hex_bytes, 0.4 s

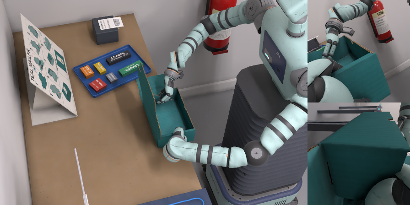R 48 1483 1251, -66 70 -27, 23 -15 -96, 0, tips 9 35 104, 17 44 105, 3 44 106. L 157 1485 1051, 36 89 27, 24 20 -95, 5, tips 12 -32 103, 18 -50 105, 4 -50 105. Base. Camera 2307, 2 77 64, 100 -2 0

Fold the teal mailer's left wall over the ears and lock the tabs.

7CD80680582985680AFFF8008008008008008008008008008047E075A81575D82BFFF80080080080380C7FD800800800800800800
